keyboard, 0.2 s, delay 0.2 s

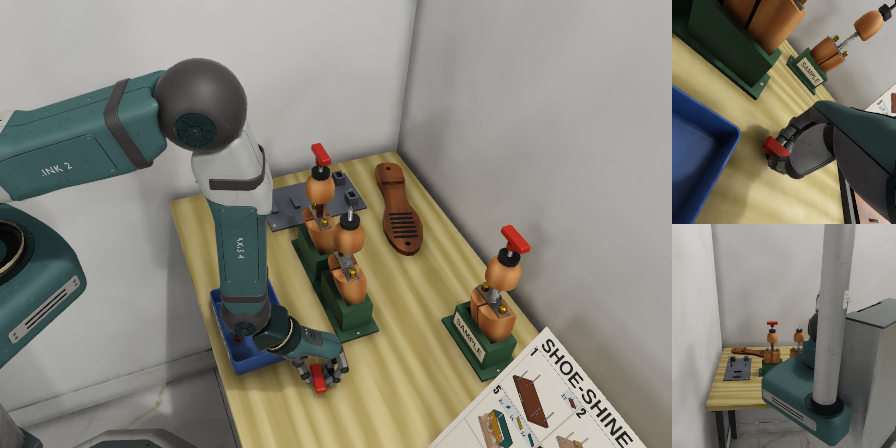R 2 901 544, 2 99 -11, 98 0 21, 16, tips 15 30 124, 22 60 126, 4 62 125. Base. Camera 1687, 3 69 72, 100 -4 0

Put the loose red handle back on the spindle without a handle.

> d5 r42 w18 q3 x15
